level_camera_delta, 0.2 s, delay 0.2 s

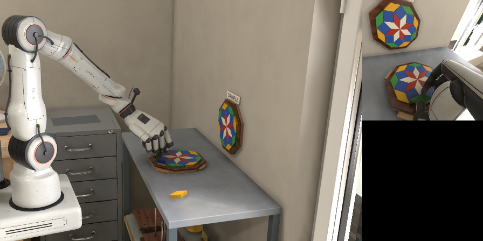R -69 579 1517, 21 94 28, 83 -2 -55, 9, tips 24 44 155, 25 84 156, 9 64 89, -15 61 79, -31 60 72. Base. Camera 618, 1 28 96, 100 -3 0

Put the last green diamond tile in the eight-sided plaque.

R495504499500499502491t501505497i501494497m500500500r500500500l501500501 B500500500
